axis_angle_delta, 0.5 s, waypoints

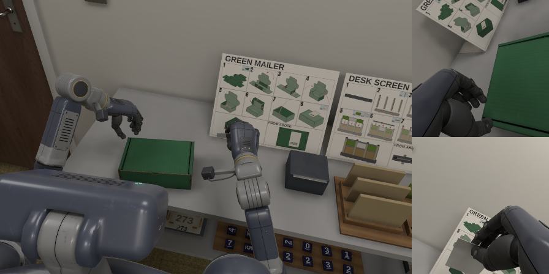R 545 -211 951, 78 18 -60, 62 -6 79, 0, tips 16 41 124, 21 52 125, 4 53 125, -12 54 121, -27 50 109. L 598 92 877, 2 -5 -100, -60 80 -5, 25, tips 15 -27 124, 21 -67 126, 4 -67 125, -12 -68 122, -28 -69 109. Base. Camera -142 -133 1568, 73 -1 -68, 4 -100 6

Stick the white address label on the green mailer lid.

right position: 2.5 19.4 -1.9; rotation: 0.09 0.87 0.48 4.0; thumb: 0.1 0.8 -0.3; index: -0.1 -0.7 -0.3; middle: 0.0 -0.3 -0.1; ring: 0.0 0.0 -0.1; little: 0.0 0.0 0.0
left position: 0.0 0.1 0.0; gripper: 2.5; thumb: 0.0 0.0 0.0; index: 0.0 0.0 0.0; middle: 0.0 0.0 0.0; ring: 0.0 0.0 0.0; little: 0.0 0.0 0.0
base: 0.0 0.0 0.0
